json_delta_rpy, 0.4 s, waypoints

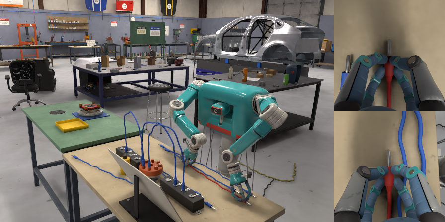R 362 -21 18, -3 -52 -86, -68 64 -36, 16, tips 0 -12 122, 13 0 124, 0 18 122, -19 0 122. L 390 446 18, 3 53 -85, 74 56 37, 13, tips 0 10 122, 13 0 123, 0 -17 121, -16 0 121. Base. Camera 1433 1184 803, -58 -76 -28, -80 60 2

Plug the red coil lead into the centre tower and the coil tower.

{"right": {"position": {"x": 2.0, "y": 3.7, "z": 19.3}, "rotation": {"roll": -0.4, "pitch": -0.3, "yaw": 0.0}, "grip": 0.00, "thumb": {"thumb_x": 0.0, "thumb_y": 6.0, "thumb_z": -2.7}, "index": {"index_x": -15.1, "index_y": 0.0, "index_z": -7.1}, "middle": {"middle_x": 0.0, "middle_y": -9.2, "middle_z": -3.4}, "ring": {"ring_x": 9.7, "ring_y": 0.0, "ring_z": -4.0}}, "left": {"position": {"x": 0.3, "y": -6.4, "z": 19.3}, "rotation": {"roll": -0.3, "pitch": 0.2, "yaw": 0.5}, "grip": 0.00, "thumb": {"thumb_x": 0.0, "thumb_y": -25.2, "thumb_z": -18.1}, "index": {"index_x": -34.1, "index_y": 0.0, "index_z": -28.0}, "middle": {"middle_x": 0.0, "middle_y": 33.2, "middle_z": -25.5}, "ring": {"ring_x": 32.4, "ring_y": 0.0, "ring_z": -25.4}}}
